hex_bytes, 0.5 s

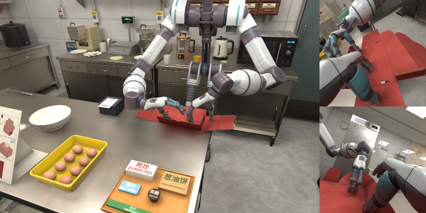R 72 582 951, 73 68 -7, 59 -68 -44, 99, tips 23 -2 153, 30 117 155, 6 118 154. L 226 634 986, 13 99 -2, 99 -13 -9, 88, tips 21 -4 153, 30 -113 154, 6 -111 154. Base. Camera 1464, -1 49 87, 100 2 0

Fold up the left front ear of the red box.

9686F34B37F991E90D2FF7E381D8008008008008007E18008008008008008008003B08008008007F780D8017F97F4801800800800
